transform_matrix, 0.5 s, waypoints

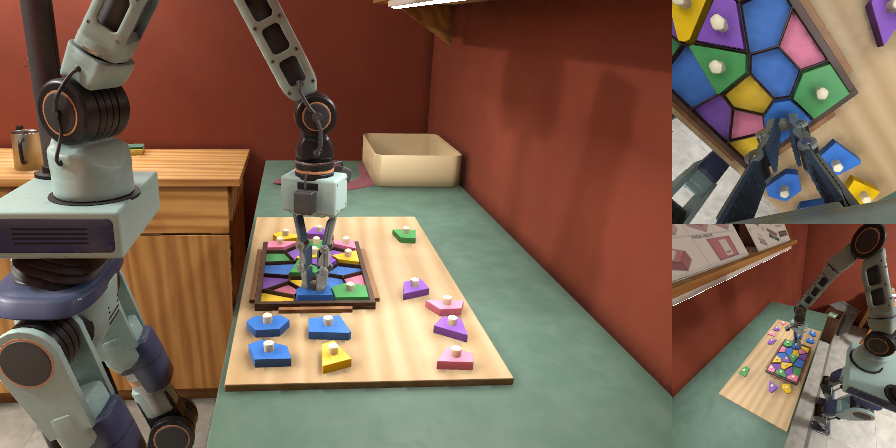R 410 -74 60, 1 0 -100, 92 -39 1, 14. Base. Camera 386 -1007 477, 6 94 -32, 100 -6 2
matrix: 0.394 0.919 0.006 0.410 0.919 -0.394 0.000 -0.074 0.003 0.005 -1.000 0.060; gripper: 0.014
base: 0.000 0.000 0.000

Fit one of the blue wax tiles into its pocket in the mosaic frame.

matrix: 0.394 0.919 0.008 0.410 0.919 -0.394 0.000 -0.074 0.003 0.007 -1.000 0.055; gripper: 0.029
